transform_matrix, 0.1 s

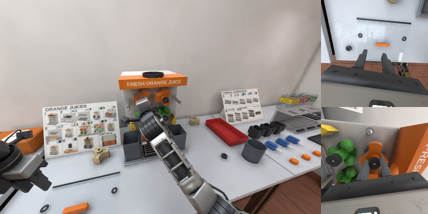R 608 29 345, 98 18 1, -6 31 95, 29. L 353 341 193, 15 0 -99, 0 -100 0, 42. Base. Camera 131 -8 541, 90 -8 -42, -9 -100 0
right matrix: -0.165 -0.060 0.985 0.608 0.935 0.309 0.175 0.029 -0.315 0.949 0.005 0.345; gripper: 0.029
left matrix: 0.989 0.001 0.149 0.353 0.002 -1.000 -0.004 0.341 0.149 0.004 -0.989 0.193; gripper: 0.042
base: 0.000 0.000 0.000

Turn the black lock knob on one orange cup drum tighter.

right matrix: -0.171 -0.035 0.985 0.609 0.970 0.169 0.174 0.027 -0.173 0.985 0.005 0.345; gripper: 0.000
left matrix: 0.989 0.001 0.148 0.353 0.002 -1.000 -0.004 0.341 0.148 0.004 -0.989 0.193
